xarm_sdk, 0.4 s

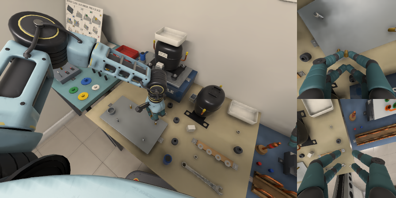R 315 -389 1035, 0 1 -100, -62 -79 -1, 24, tips 19 -20 131, 19 20 131, -19 20 131, -19 -20 131. L 411 52 870, 1 0 -100, 72 70 1, 6, tips 19 10 131, 19 -12 131, -19 -6 130, -19 6 130. Base. Camera 125 15 1382, 58 13 -80, 22 -97 0
right.set_servo_cartesian([314.9, -388.9, 1034.8, -179.7, 0.2, -38.0])
right.set_gripper_position(183)
right.move_thumb(18.6, -19.9, 130.9)
right.move_index(18.6, 20.3, 130.8)
right.move_middle(-18.6, 20.0, 130.8)
right.move_ring(-18.6, -20.0, 131.3)
left.set_servo_cartesian([411.2, 51.6, 870.0, 179.5, 0.7, 134.1])
left.set_gripper_position(44)
left.move_thumb(18.6, 10.0, 130.5)
left.move_index(18.6, -11.9, 130.7)
left.move_middle(-18.6, -6.1, 130.0)
left.move_ring(-18.6, 5.8, 129.9)
base.move(0.0, 0.0, 0.0)

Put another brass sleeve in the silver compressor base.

right.set_servo_cartesian([314.9, -388.8, 1034.9, -179.7, 0.2, -38.0])
right.set_gripper_position(181)
right.move_thumb(18.5, -19.6, 130.8)
right.move_index(18.6, 20.9, 131.0)
right.move_middle(-18.6, 19.9, 130.8)
right.move_ring(-18.6, -19.7, 131.4)
left.set_servo_cartesian([307.5, 60.4, 877.2, 179.8, -0.2, 113.6])
left.set_gripper_position(0)
left.move_thumb(18.6, 4.2, 128.3)
left.move_index(18.6, -2.4, 127.0)
left.move_middle(-18.6, 0.5, 127.3)
left.move_ring(-18.6, -1.6, 126.8)
